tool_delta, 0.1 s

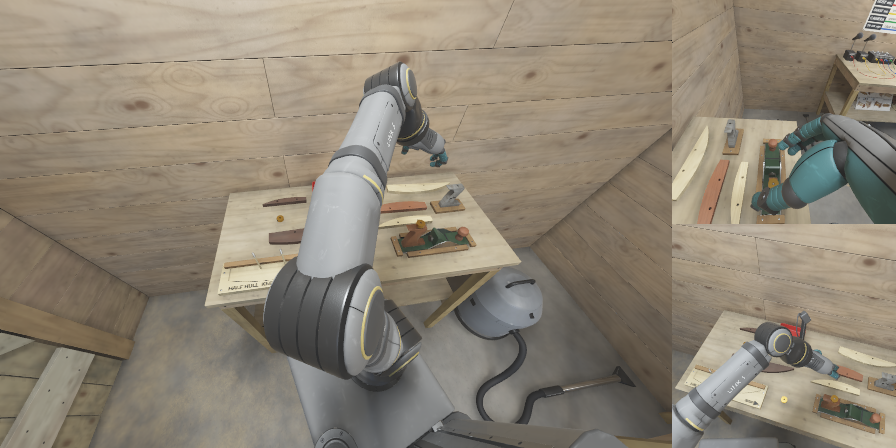R 189 298 450, 3 82 58, 95 16 -27, 55, tips 13 9 106, 18 75 107, 3 79 106. Base. Camera 1553, 0 77 63, 100 0 0

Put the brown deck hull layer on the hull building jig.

R499457541530486473498t500507499i500496499m500495499
